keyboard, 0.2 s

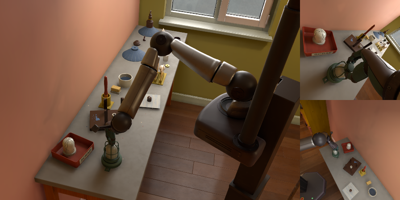R -108 996 983, -1 100 -1, -33 0 94, 25, tips 15 25 124, 24 64 125, 6 65 125, -10 43 56, -22 42 51. Base. Camera 1134, 4 61 79, 100 -7 0

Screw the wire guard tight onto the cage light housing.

> r1 w1 e23 x15 thumb 1 2 -1 middle 0 -1 0
